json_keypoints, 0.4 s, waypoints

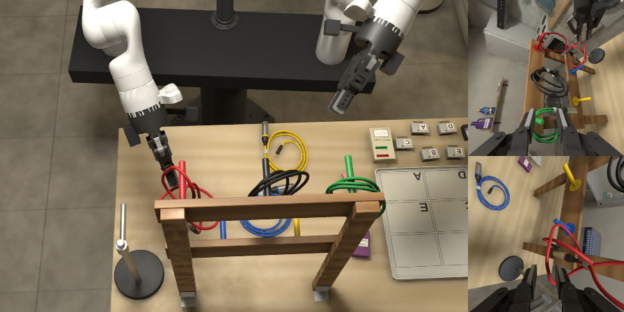R 670 -86 1137, 62 34 -70, 67 22 71, 28. L 612 227 1339, 77 -48 -42, -50 -5 -87, 32. Camera 1172 37 2215, -45 0 -89, -3 100 2
{"right": {"points": [594.7, -127.1, 1220.9, 653.3, -91.3, 1119.6, 685.7, -80.6, 1153.4]}, "left": {"points": [519.1, 284.8, 1388.8, 598.8, 226.2, 1316.1, 624.7, 228.6, 1361.4]}}

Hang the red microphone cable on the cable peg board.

{"right": {"points": [608.4, -118.4, 1207.2, 667.6, -82.5, 1106.2, 699.7, -71.9, 1140.2]}, "left": {"points": [519.1, 284.8, 1388.7, 598.8, 226.1, 1316.0, 624.8, 228.5, 1361.2]}}
